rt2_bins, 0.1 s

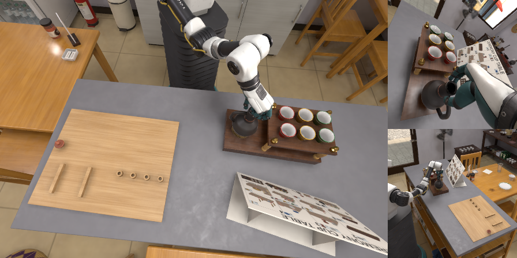R 678 -84 218, 0 0 -100, 89 46 0, 44, tips 14 15 125, 24 74 126, 6 74 125, -10 43 57, -22 41 52. Base. Camera 870 -442 791, -35 20 -91, 44 90 3

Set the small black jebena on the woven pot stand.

0 128 128 128 128 128 128 119 128 129 128 128 128 128 128 126 128 128 127 131 129 127 130 128 128 128
